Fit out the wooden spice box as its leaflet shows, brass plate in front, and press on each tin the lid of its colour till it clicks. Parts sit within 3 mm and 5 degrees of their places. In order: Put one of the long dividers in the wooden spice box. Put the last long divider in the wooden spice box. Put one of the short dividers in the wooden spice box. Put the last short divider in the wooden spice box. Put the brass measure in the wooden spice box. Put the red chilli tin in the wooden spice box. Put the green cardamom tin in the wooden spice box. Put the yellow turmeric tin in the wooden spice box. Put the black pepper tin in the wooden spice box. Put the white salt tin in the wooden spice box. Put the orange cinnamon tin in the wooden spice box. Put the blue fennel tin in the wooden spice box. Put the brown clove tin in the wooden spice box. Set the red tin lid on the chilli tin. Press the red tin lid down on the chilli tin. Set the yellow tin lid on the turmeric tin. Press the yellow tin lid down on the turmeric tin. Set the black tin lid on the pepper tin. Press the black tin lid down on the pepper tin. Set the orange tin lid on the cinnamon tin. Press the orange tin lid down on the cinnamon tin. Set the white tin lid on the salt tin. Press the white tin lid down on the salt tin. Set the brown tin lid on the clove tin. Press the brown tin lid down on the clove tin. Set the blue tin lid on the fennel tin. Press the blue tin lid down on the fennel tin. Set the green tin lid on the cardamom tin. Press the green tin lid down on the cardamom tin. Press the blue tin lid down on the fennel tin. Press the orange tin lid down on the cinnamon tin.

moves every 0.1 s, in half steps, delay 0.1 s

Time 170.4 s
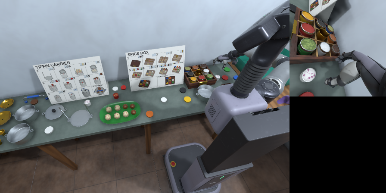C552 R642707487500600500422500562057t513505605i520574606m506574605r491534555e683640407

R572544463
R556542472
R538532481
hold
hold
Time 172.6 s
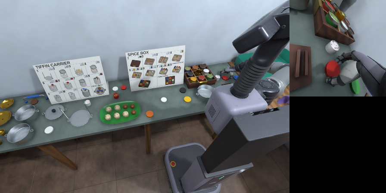C552 R659728480500600500422500562048t513508605i520568606m505568605r491534555e685647404

Ri499496499
Ri499494500m500494499r500500498
Ri500494500r500500498
Rm500494499r500500498
R499490498t501510499r500500498
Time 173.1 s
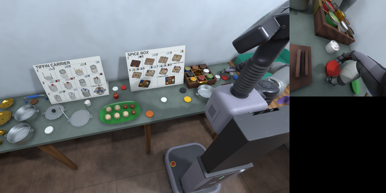C552 R659728480500600500422500562045t513510605i520568605m505567605r491534552e685647404

R499476498
R493452497r500501498
R485426496
R466412492500496500500
R438410484500492500500r500501498
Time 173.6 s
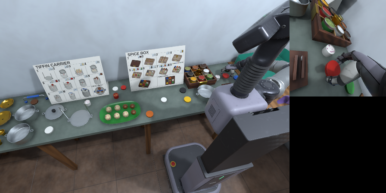C552 R658721479500600500422500562045t513510605i520568605m505567605r491535549e687644402

R410422479500490500500e508480487
R390440474499490498500e501486497
R378462470500490500500e495490511
R372478469500488500500e489492522
R371490467500488500500e481494532
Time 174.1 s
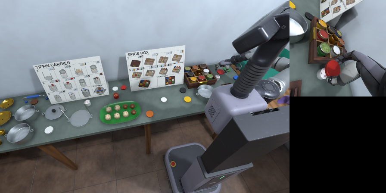C552 R638708475500600500418500557045t513510605i520568605m505567605r491536547e688640400

R371494467500488500500
R379498469500490500500
R390498471500490500500
R407498477501492502500
R423498480499492503500
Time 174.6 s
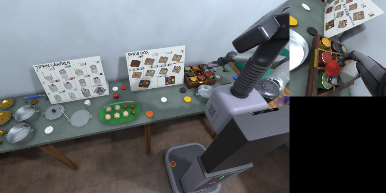C552 R616707469501600500414501551045t513510605i520568605m505567605r491536547e683638407

R445500487
R469500490
hold
R496498498
hold
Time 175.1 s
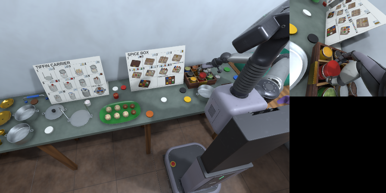C552 R605707466499600500412500548045t513510605i520568605m505567605r491536547e679637412

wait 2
R497516499
R497532499
R497538499499500498500
R497530499
hold
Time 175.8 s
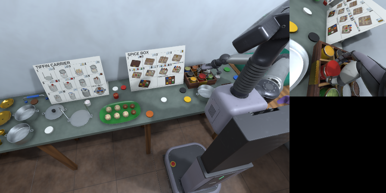C552 R605710466499600500412500548045t513510605i520568605m505567605r491536547e678638413

R500506500500500500500
R500502500
R500502500
hold
hold
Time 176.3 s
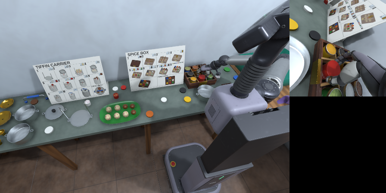C552 R605713467500600499412500548045t513510605i520568605m505567605r491536547e677639414

hold
hold
R499502498
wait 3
Rt500505500i499497500m500497500
R500500500t500500501i500500501m500499500
R500498500t500499500i500502500m500502500
R500496500t500498500i500503500m500503500
R499486498t500496500i500504500m500504500e507504495
R499476496502500499500t500496500i500504500m500505500r500499502
R499478496r500499504
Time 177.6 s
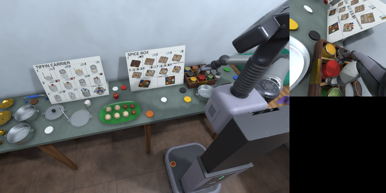C552 R605712467500600499412500548053t513506605i520572606m505571605r491536547e678639414

Rr500498505
R499494498r500499505
Rt500502500i500498500m500496500r500499505
Rt500510500i500490500m500488500r500500503
Rm500488500
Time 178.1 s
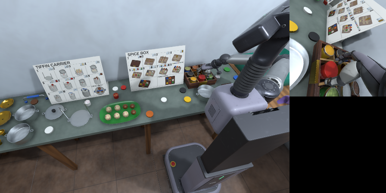C552 R605710467500600500412500548054t513505605i520573606m505572605r491534555e679639413

Rt499509500i500490500m500495500
Ri500494500m500495500
Rt500503500m500497500
Rt500500499i499498500m500499500
Rt501506499i499497499m500498499r500500499
Rt500503500i500500499m500499500r501500500
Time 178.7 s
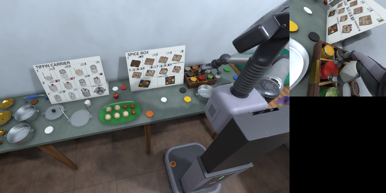C552 R605710466500600500412500548032t513516605i520560606m505560605r491534556e679638412

R497504499t500504499i500498499m500498499r500500499
R497508499t499500500i500501500m500500501r500500501
R499514498t500499500
R499514498m500501500
R502520499
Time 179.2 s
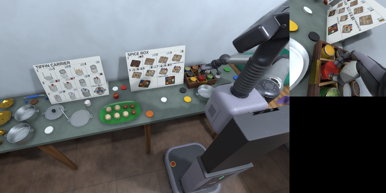C552 R605710467500600500412500548026t513520604i520558605m505559605r492534555e678639413

R502524499
R502524499i501502501m500502501
hold
Rt500499501
Ri500503501
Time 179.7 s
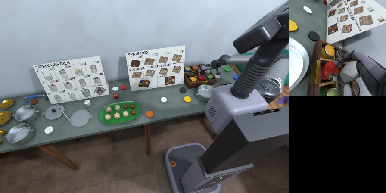C552 R605711467500600501412499548027t513519604i520558605m505559605r492534556e678639413

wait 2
R500510500m501502501
R500500500500500500500
R500488500t499498501i501504501
R495476496t499494501i500507501m500505501
R478476474502494499500t499485500i500515499m500514500
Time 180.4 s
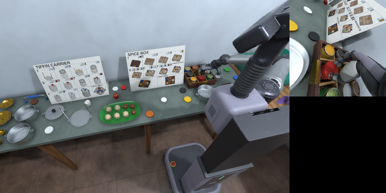C552 R605711467500600500412500548027t513520605i520559606m506560605r492534556e678639413

R457482447499488498500t500486499m500513499
R436494418499482498500i500508499
R423498402499478498500i500502500
R418500394500476500500e481502518
R416502391500474500500m499500500
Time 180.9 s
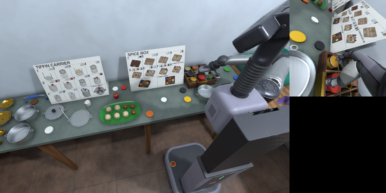C552 R596708456501600500409500540058t512504604i520575605m506575605r492534556e677636413

R417510392498474501500
R419520396498476501500
R427530407498478501500
R436538418500480500500
R450538435500484500500
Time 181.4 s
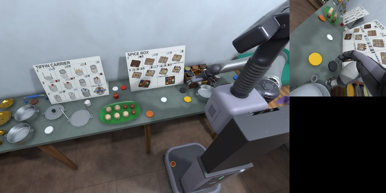C552 R580710435501600500403501524058t512504604i520575605m505575605r492534556e670638420

R463534450500486500500
R476522468
hold
hold
hold
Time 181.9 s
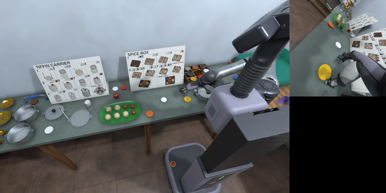C552 R573717425501600500401501515058t512504604i520575605m505575605r492534556e664643424

hold
R500516500
R500532500
R501544502
R499544503501500502500
R498544501
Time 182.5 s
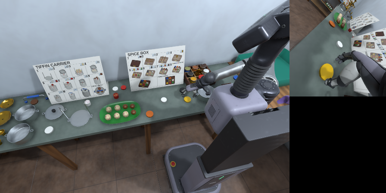C552 R573720425501600500401501515058t512504604i520575605m505575605r492534556e663645424

R498544501t500505500i500496500m500496500
R499532498t500506500i500495500m500495500
R500520500t500506500i500495500m500495500
Rt500505500i500495500m500495500
Rt500505500i500495500m500495500
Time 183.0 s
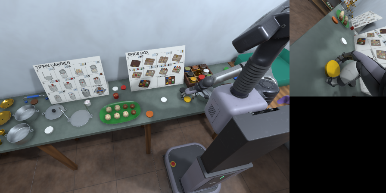C552 R573728425500600500401500515049t512509604i520570605m505570605r492534556e662650424

Rt501500500i500501500m500495500
Rt501504500i500499500m500499500r500500499
Rt501509500i499496500m500498500r500500498
Rt500512499i499495499m500497499r500500497
Rm500496499
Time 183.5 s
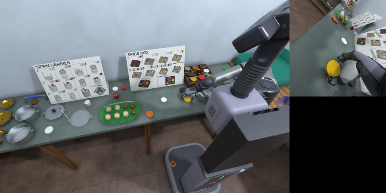C552 R573729425500600501401500515046t513510605i520569605m505568605r492534555e662650424

Ri500494500m500494499r500500498
Rr500500498
Rr500500498
R499492498
R499478498m500495499r500500498e508492497
R501456504
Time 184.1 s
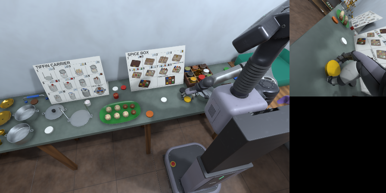C552 R573728425500600500401500515045t513510604i521568606m505568605r492534551e662650424

R505434514500502500500
R511418531500506500500r500501498
R519410550499510498500
R530418572499512498500e531438481
R537436589500514500500e530454480
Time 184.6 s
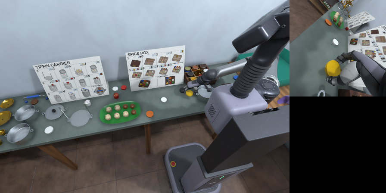C552 R575714431500600500402500518045t512510604i521568606m505568605r492535548e665641423

R540458601500514500500r500501499e520476484
R542478607500514500500
R539490604500512500500
R537496596500510500500
R531498581502510499500
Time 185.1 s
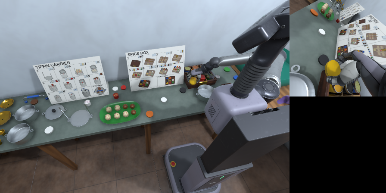C552 R583707450500600500404500527045t512510604i521568606m505568605r492536547e670635420

R527500564502508499500
R519500545
hold
hold
hold
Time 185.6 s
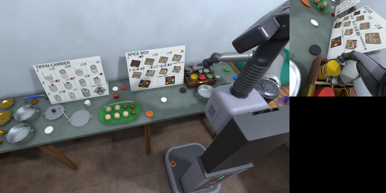C552 R588707463500600500405500532045t512510604i521568606m505568605r492536547e669636421

hold
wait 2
R497516499498500501500
R496532498
R498538497
R499528498
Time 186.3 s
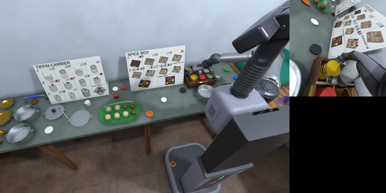C552 R588709463500600500405500532045t512510604i521568606m505568605r492536547e669637421

R500514500
R498506501
hold
R498502501
hold
hold
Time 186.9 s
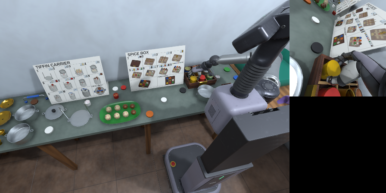C552 R588713463499600500405500532045t513510604i521568606m505568605r492536547e668639422

R499502498
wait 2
R499500498t500508500i499496500m501497500
R499498498t500503500i500499500m500499500
Rt500499500i500501500m500501500
R499496498t500498500i500502500m500502500
R499486498t500497500i500503500m500503500e505500497
R499476498502500499500t500503500i499499500m500499500r500498508e508496494
R499476498t500508500i499496500m500496500r500498507
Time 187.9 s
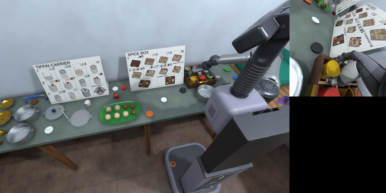C552 R588713463500600500405500532050t512508605i521571606m505570605r492536547e668638422

Rt501512499i499494499m500494499r500499503
Rt500504500i500495500m500495500r500500503
Rt500503500i500495500m500495500
Rt500502500i500495500m500496500
Rt499500500i500499500m501500500
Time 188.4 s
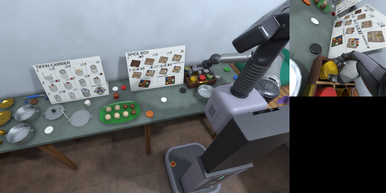C552 R588710463500600500405500532034t513517604i520563605m505563605r492534555e669638421

Rt500505499i500498499m500498499r500500499
Rt500501500i500498500m500498500r500500499
Rt500502500i500498500m500499500
Rt500506499i500496500m500497500r500500498
Rt500501500i500499500m500500501r500500501
Rt500498500m500499500
R499504498t500496501
R499508498i500501500
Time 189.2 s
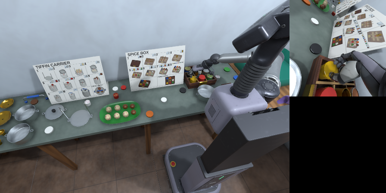C552 R588710463500600500405500532025t513521604i520559605m505560605r492534555e669638421

R499514498
R499514498
R499518498
R499522498
Rt500501500
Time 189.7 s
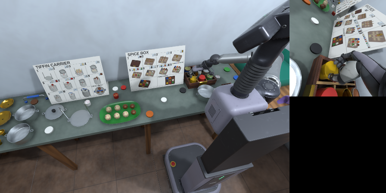C552 R588711463500600501405499532028t513518605i520559605m505559605r492534556e668638421

R501522497i500502501m500501501
Rt500502500
Ri501503501
hold
Rt500502500m500502501
R502514499t500503500
R499504498500500500500i501504501
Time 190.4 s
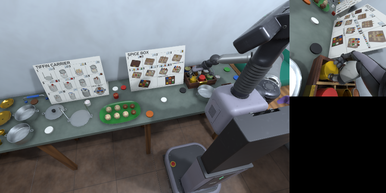C552 R588711463500600501405499532028t512518604i520558605m505559605r492534556e668638421

R499492498
R497480499
R486474490t500493500i500511500m500510500
R464478472500500500500t500484500i499514499m500515499
R440490451499500498500i499511499m500512499e469488519
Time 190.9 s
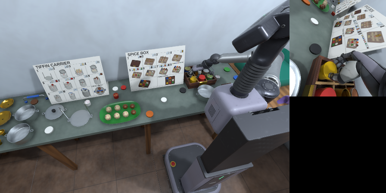C552 R588709463500600501405499532032t512519605i521564606m505563606r492534556e669637421

R419502439e458490527
R417516435i500501500
R425530440
R440544451
R456546464
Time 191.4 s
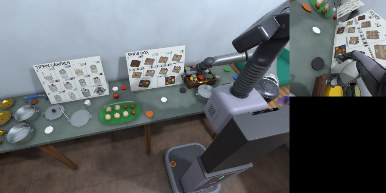C552 R574710452501600500405501532058t512505605i520575605m505575605r492534556e660635426

R470536477
R484520487
hold
hold
R499500498
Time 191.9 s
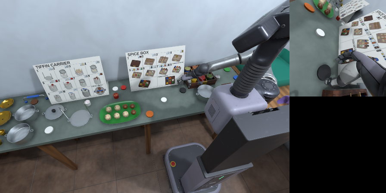C552 R568716448500600500405500532058t512504605i520575605m505575605r492534556e655639428

hold
R499502498
R500516500
R500532500
R498544501
R498544501
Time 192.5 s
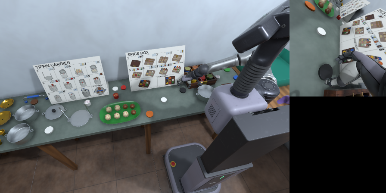C552 R568719448500600500405500532058t512504605i520575605m505575605r492534556e655640429

R498544501
R500542500t500504500i500495500m500496500
R499534498t500505500m500495500
R499520498t500505500i500495500m500495500
Rt500504500i500495500m500495500
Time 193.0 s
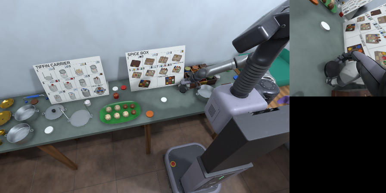C552 R568728448500600500405500532050t513508605i520570605m505571605r492534556e653646429

Rt500504500i500495500m500495500
Rt500499500i500499500m500495500
Rt500502500i500499500m500499500
Rt500508500i500497500m500499500r500500498
Rt501512499i499495500m500497500
Rr500500497
Rt501511499i499494499m500495499
Rr500500498
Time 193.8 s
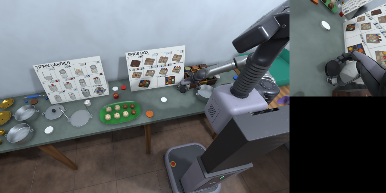C552 R568728448500600500405500532045t513511605i520569605m505568605r492534553e653646429

Rr500500498
R499492498
R499476498500500500500i500494500r500500498
R499452498e512478497
R499426498r500500498
R506410505
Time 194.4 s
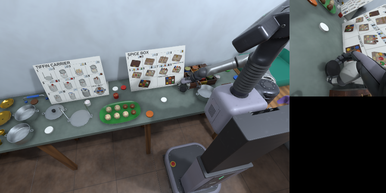C552 R568724448500600500405500532045t513510605i520569605m505568605r492534550e653644429

R520400518
R540414538r500501499
R563440556e551472472
R575468575
R577488588
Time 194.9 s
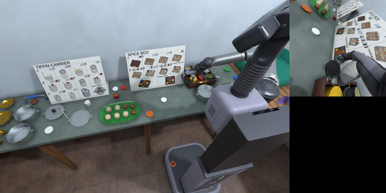C552 R575708455500600500405500532045t513510605i520568605m505568605r492535548e660634426

R563496592r500501499
R542500590
R519498581
R503498568
R495498549
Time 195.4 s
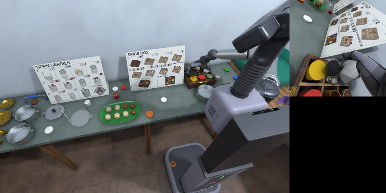C552 R586707473500600500405500532045t513510605i520568605m505568605r492536547e664637424

hold
R497498509
hold
hold
hold
hold
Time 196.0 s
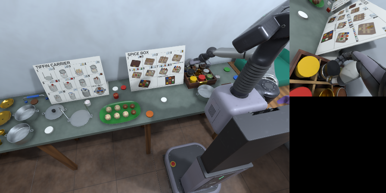C552 R585707478500600500405500532045t513510605i520568605m505568605r492536547e660639426

R499516498
R501530497
R501536497
R501526497
R497514499500500500500
hold
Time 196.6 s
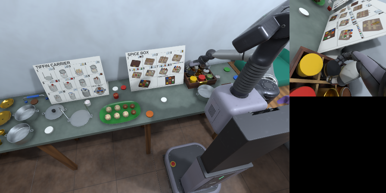C552 R586711478500600500405500532045t513510605i520568605m505568605r492536547e659641426

R497502499
R497502499
hold
hold
hold
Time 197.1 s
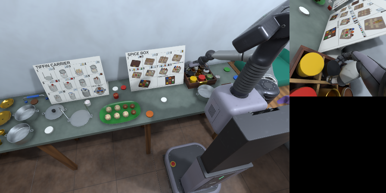C552 R585713478500600500405500532045t513510605i520568605m505568605r492536547e659641427

R499498498t500505500i499497500m500497500
R499496498t501500500i500500501m500499500
Rt500499500i500502500m500502500e503506498
R499494498t500498500i500503500m500503500
R501486497t500497500i500504500m500504500
R501478497t500496500i500504500m500504500r500499502
R501478497m500503500r500499504
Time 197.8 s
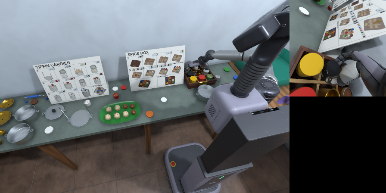C552 R585712478500600500405500532051t513508605i520572606m505571605r492536547e659642426

Rr500498505
Rr500499505
Rt500504500i500498500m500496500r500499505
Rt500511500i500490500m500488500r500500503
Rt500511500i500490500m500488500
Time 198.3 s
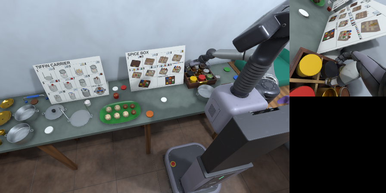C552 R586710478500600500405500532055t513505605i520574606m505573605r492534554e660641426

Rt500510500i500489500m500495500
Rt500503500m500496500
Rt500503500
Rt500503499i500497499m500497499
Rt500502500i500499500m500499500
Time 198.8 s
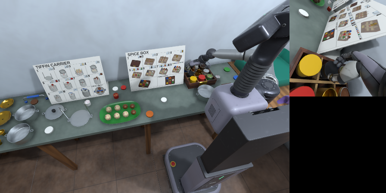C552 R586710478500600500405500532031t513517605i520560606m505561605r492534555e660641426

hold
R499502498
R499508498
R499512498
R498514497
R499518498
